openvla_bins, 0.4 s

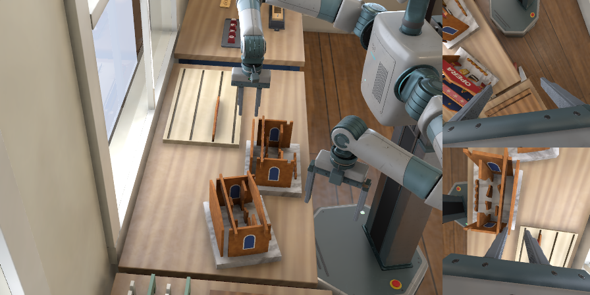R 95 -126 1905, -3 76 65, -100 -7 4, 44. L 303 161 1488, -3 76 65, 89 32 -33, 128. Base. Camera 1343, 3 -76 -65

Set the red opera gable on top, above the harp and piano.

88 95 188 128 128 128 87 128 128 128 128 128 128 255 128 128 128
